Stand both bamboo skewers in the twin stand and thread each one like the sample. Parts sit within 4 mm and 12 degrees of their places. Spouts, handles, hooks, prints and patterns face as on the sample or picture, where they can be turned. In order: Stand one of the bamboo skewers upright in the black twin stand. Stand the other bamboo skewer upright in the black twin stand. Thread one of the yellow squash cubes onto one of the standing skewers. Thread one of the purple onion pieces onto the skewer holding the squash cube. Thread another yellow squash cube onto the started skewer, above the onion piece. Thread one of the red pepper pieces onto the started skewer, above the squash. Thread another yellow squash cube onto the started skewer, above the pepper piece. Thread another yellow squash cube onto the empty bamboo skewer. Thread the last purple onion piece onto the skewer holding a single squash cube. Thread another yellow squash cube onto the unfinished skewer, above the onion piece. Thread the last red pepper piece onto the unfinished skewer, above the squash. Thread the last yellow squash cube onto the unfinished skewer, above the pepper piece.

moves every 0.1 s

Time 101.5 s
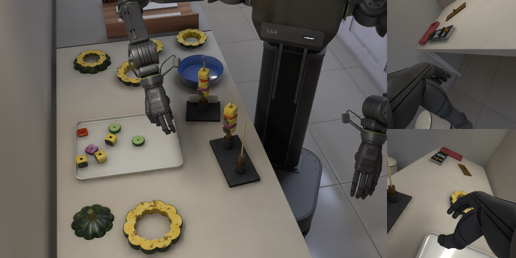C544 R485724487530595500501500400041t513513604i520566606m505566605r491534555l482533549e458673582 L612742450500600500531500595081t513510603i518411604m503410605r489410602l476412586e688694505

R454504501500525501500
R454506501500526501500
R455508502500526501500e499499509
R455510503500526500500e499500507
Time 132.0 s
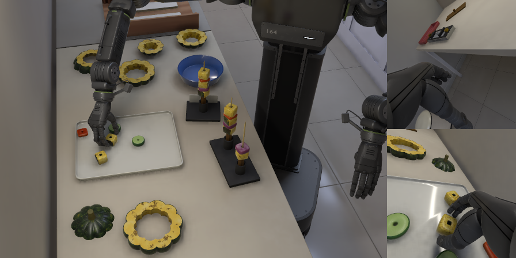C544 R439757505526596486453500411045t513510604i520568606m506568605r492534555l482533550e458678593 L612742450500600500531500595081t513510603i518411604m503410605r489410602l476412586e688694505

hold
Rt499503500i500497500m500498500
R501500501t499509500i500492500m500492500
Rt500512500i500488500m500488500
R501501501t500511500i500487500m500488500
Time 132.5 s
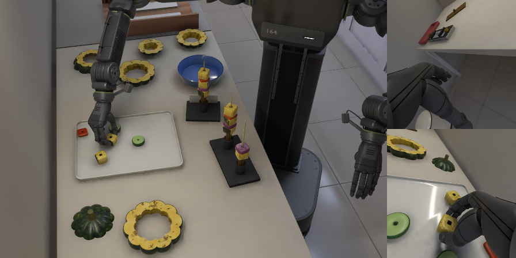C544 R439757505526596486454499411029t513518605i520559606m506560605r492534555l482533550e458678593 L612742450500600500531500595081t513510603i518411604m503410605r489410602l476412586e688694505

Rt500508500i500491500m500488500
R501499501t500504499i499498499m500499499
Rt501513497i499497498m499498498r500500498l500500499
R501497500t502520494i499494497m499496496l500500498
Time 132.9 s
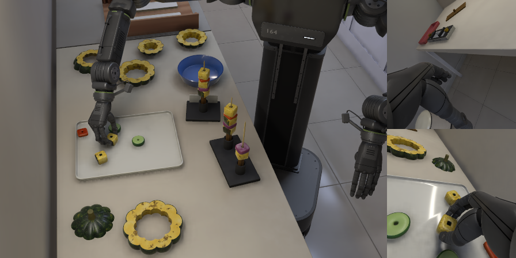C544 R439757505526596486454500411028t513518605i520558606m506559605r492534555l482533549e458678593 L612742450500600500531500595081t513510603i518411604m503410605r489410602l476412586e688694505

R504489499i499492498m499493497r500500497l501500498
R510479497t502519495i499489497m500490497l501501498
R524469493500498500500t501517495r500500498l501501498
R538464489500495500500r500500498l500500498
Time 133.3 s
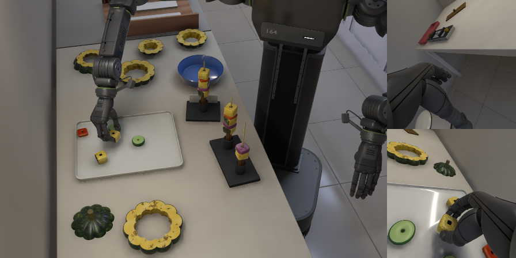C544 R442752504526596486454500411026t513520604i520558605m505559605r492534552l483534547e458677595 L612742450500600500531500595081t513510603i518411604m503410605r489410602l476412586e688694505

R551463484500490500500t501518495r500500498l500500498
R557465482500487500500
R561467480500485500500r500500498l500500498
R563468480500484499500
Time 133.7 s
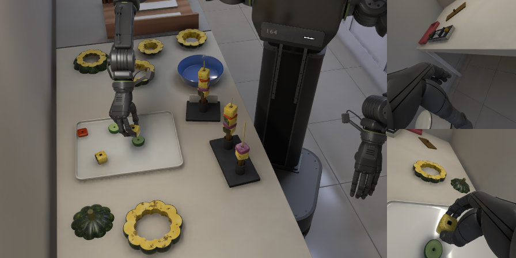C544 R459741499527596490465500406026t512520604i521558605m506559605r492534550l482534545e458675596 L612742450500600500531500595081t513510603i518411604m503410605r489410602l476412586e688694505

R563468479500484499500e499491479 Le499500499
R563468479500483499500r500501498l500501499
R562468478500483500500
R561468478500483500500
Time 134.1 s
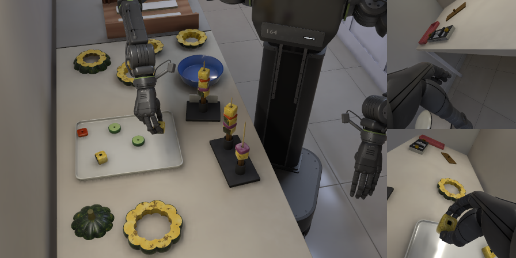C544 R481730491528596496485500401026t512520604i521558605m506559605r492535548l482535543e458672589 L612742450500600500531500595081t513510603i518411604m503410605r489410602l476412586e688694505

R561468477500483500500
R561467476500484499500t502518495r499501499e505485459
R560466476500484499500
R559466476500484499500
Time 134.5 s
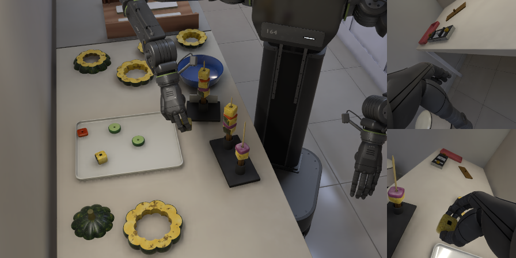C544 R498721484529596500501500400026t512520604i521558605m506559605r491535547l482535543e459668577 L612742450500600500531500595081t513510603i518411604m503410605r489410602l476412586e688693505

R559465477500484500500
R558463477500484500500
R556463478500484500500e519481454
R552465479499485500500
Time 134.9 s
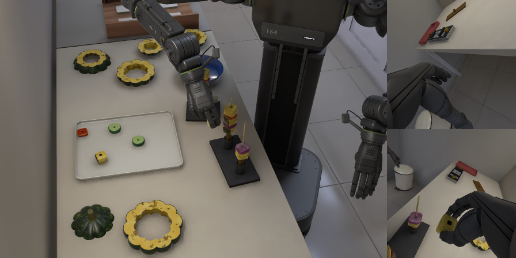C544 R519708475528596507521501402026t512520604i521558605m506559605r491535547l482535543e463663562 L612742449500600500531500595081t513510603i518411604m503410605r489410602l476412586e688693505

R543470483499487499500
R533477488499491499500
R519485494500494499500
R509492498
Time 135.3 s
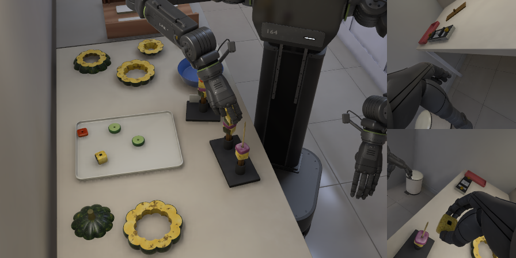C544 R529701471528596509531500405026t512520604i521558605m506559605r491535547l482535543e468659553 L612742449500600500531500595081t513510603i518411604m503410605r489410602l476412586e688693505

R502497500500499500500
R501499501
hold
hold
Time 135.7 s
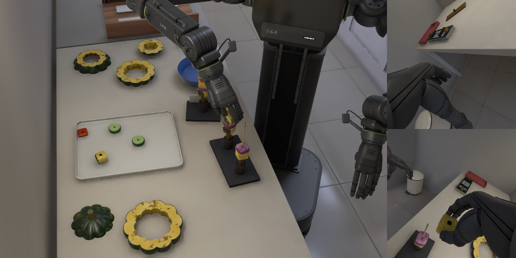C544 R529701470528596509531500405026t512520604i521558605m506559605r491535547l482535543e469658552 L612742450500600500531500595081t513510603i518411604m503410605r489410602l476412586e688693505

R506500503t503521494i498489497m499490496r500501500
R511501505i498488497m499489496
R518502507
R520503508
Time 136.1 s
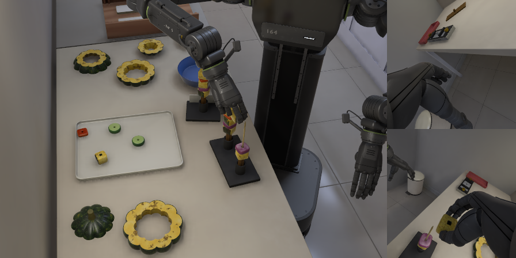C544 R533701472528596509531500405025t513519604i520557605m505558605r491536547l482535543e469658551 L612742450500600500531500595081t513510603i518411604m503410605r489410602l476412586e688693505

R518504507
R514506506
R509507504
R505507503
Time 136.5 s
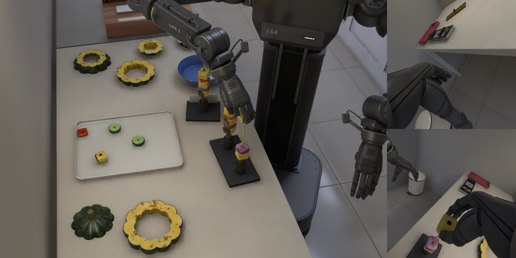C544 R537703473528596509531500405025t513519604i520557605m505558605r491536547l482535543e470658550 L612742449500600500531500595081t513510603i518411604m503410605r489410602l476412586e688693505

R502508502
R501509501t501522493m500490497
R500512501e501502498
R500514501
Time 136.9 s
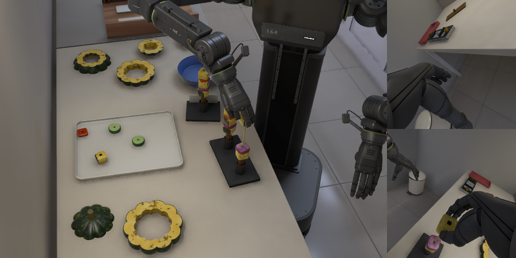C544 R538706473528596509531500405025t513520604i520557605m505558605r491536547l482535543e470659549 L612742450500600500531500595081t513510603i518411604m503410605r489410602l476412586e688693505

R499517502
R499521502
R499527501
R499532501
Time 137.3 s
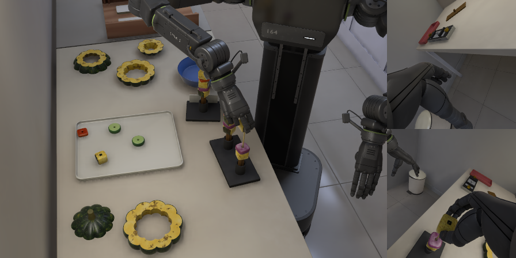C544 R538713473528596509531500405025t513520604i520557605m505558605r491536547l482535543e470661549 L612742450500600500531500595081t513510603i518411604m503410605r489410602l476412586e688694505

R500534501
R500535501
R500535501
R499535502e502512495
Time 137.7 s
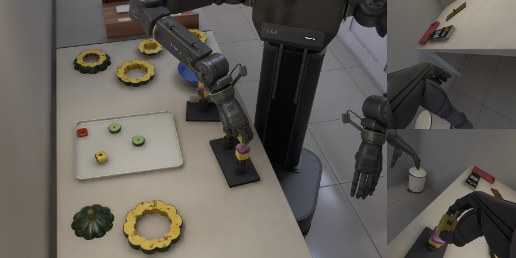C544 R538723473528596509531500405025t513520604i520557605m505558605r491536547l482535543e470665547 L612742450500600500531500595081t513510603i518411604m503410605r489410602l476412586e688694505

R499531502e503511494
R499525502
R499517501
hold
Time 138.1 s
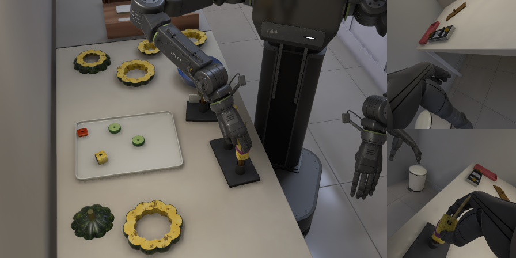C544 R538730473528596509531500405025t513520604i520557605m505558605r491536547l482535543e471668546 L612742450500600500531500595081t513510603i518411604m503410605r489410602l476412586e688693505

R500505501
Rt500521494
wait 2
R499502502t500511498i499494499m500495499
R499500502t501500500i500500501m500499500
